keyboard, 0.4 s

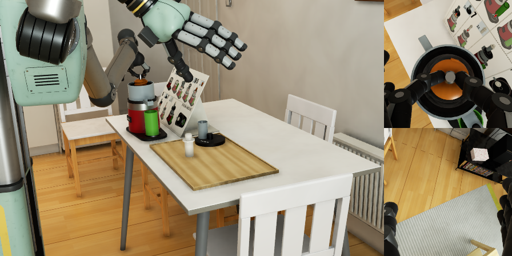R 22 152 878, 66 74 12, 56 -38 -74, 126, tips 0 -75 145, 23 74 147, 0 74 147, -23 74 147. L -259 410 2180, 10 79 61, 98 2 -19, 10, tips 0 17 144, 23 -78 145, 0 -11 146, -23 -79 145. Base. Camera 680, -1 30 96, 100 5 0

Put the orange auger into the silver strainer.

L> f11 s1 x10
